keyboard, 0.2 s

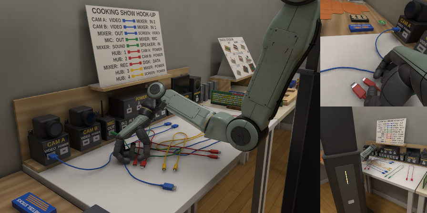R -90 425 802, 14 91 -39, -97 6 -22, 10, tips 22 35 129, 23 77 130, 8 52 89, -13 48 80. Base. Camera 426, 0 27 96, 100 1 0

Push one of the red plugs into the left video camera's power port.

> d2 f1
